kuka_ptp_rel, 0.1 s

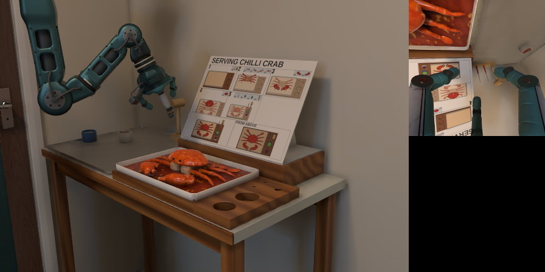R joints 16 -4 138 -5 -109 -94, 408 -18 203, 47 46 -75, -4 86 50, 76, tips 0 -47 152, 40 23 153, -40 23 153. Torso joints 811. Base. Camera -120 -1235 434, 47 85 -25, 87 -49 -2

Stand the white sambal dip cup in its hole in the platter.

PTP_REL {A1 -2.41, A2 -2.24, A3 -0.53, A4 2.60, A5 1.78, A6 7.59}
GRIP(62.2)
SET_index({index_x 1.9, index_y 0.6, index_z 0.4})
SET_middle({middle_x -1.5, middle_y 0.9, middle_z -0.1})
